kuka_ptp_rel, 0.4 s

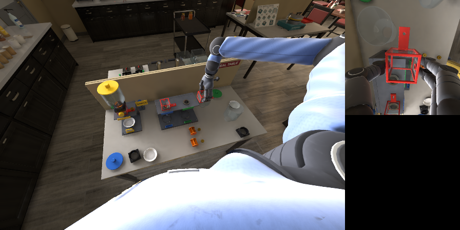R joints 86 61 -98 111 -80 -6 -39, 666 -418 273, 0 0 -100, -100 3 0, 64, tips 0 -44 176, 15 43 178, -15 43 178. Torso joints 872. Base. Head -15 56. Camera 125 -28 935, 54 -14 -83, -26 -97 0

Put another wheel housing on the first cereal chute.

PTP_REL {A1 -1.75, A2 -8.74, A3 1.22, A4 -2.08, A5 -0.24, A6 -1.27, A7 5.27}
GRIP(49.1)
